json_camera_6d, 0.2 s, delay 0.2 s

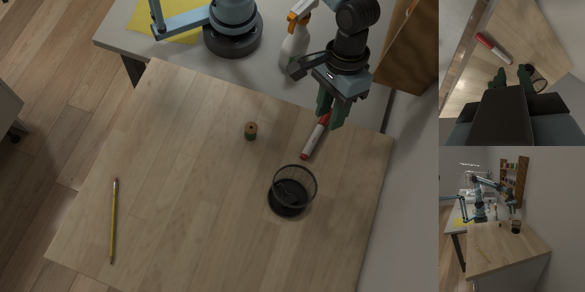R 208 -57 766, 2 65 76, 46 67 -58, 30. Camera 809, -1 -38 -93
{"arm": {"position": [0.208, -0.057, 0.766], "rotation": [0.887, -0.361, 0.287, 0.461, 0.673, -0.578], "gripper": 0.030}}

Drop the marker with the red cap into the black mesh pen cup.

{"arm": {"position": [0.219, -0.076, 0.822], "rotation": [0.551, -0.643, 0.532, 0.835, 0.428, -0.347], "gripper": 0.030}}
